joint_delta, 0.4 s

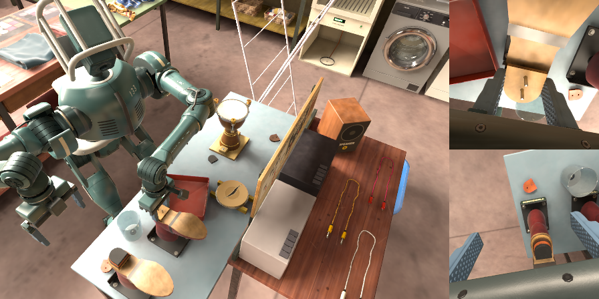R joints 150 75 -119 115 -67 105 -154, 348 -350 966, 8 2 -100, -24 97 0, 110. L joints 101 -9 -93 67 -78 90 -93, 444 -124 842, 0 -1 -100, 21 -98 1, 45. Torso joints 210. Base. Camera 885 -382 1697, -41 52 -75, 75 66 4

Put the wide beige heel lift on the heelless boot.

R500500500499501501500500 L499502500503499498501514 B500500500
